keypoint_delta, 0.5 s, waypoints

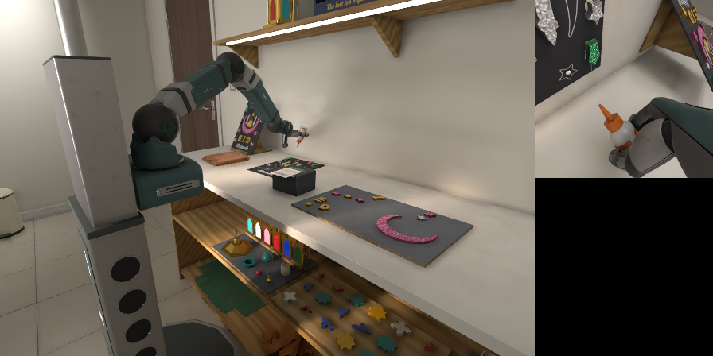R 183 247 1404, 93 20 30, -34 17 92, 7, tips 15 33 123, 21 55 124, 4 55 124. Base. Camera 379, -1 32 95, 100 2 0

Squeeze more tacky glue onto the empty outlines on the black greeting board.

R547454407461598478479576467t501511497i500491497m500500500 B500500500
